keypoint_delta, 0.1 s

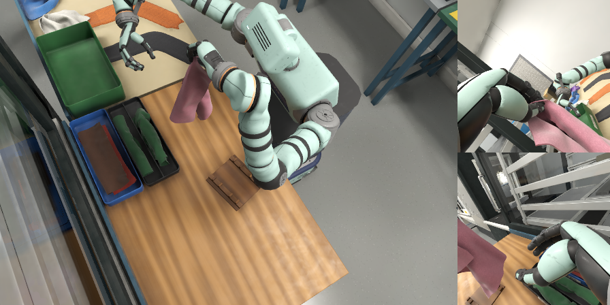R -169 828 646, 72 43 -54, -59 -2 -80, 34, tips 13 16 104, 18 63 106, 4 63 105. L -24 670 536, -45 79 43, 48 61 -62, 0, tips 14 -38 103, 20 -44 105, 4 -42 104. Base. Camera 1938, 8 91 40, 100 -8 0

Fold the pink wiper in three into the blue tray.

R504499498509490508507490498t500500500i500500500m500501500 L497497503507499510510498512t502484493i496512494m500503498
